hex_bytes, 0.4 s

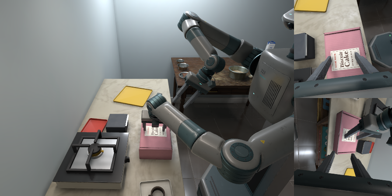R 166 529 750, -53 85 2, -85 -53 3, 60. L 29 649 688, -2 91 42, 100 4 -3, 88. Base. Camera 740, -1 55 83, 100 1 0

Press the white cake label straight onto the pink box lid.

7FA7FF7FE80080080088470F7DB4BC7E089080B4EF800800800
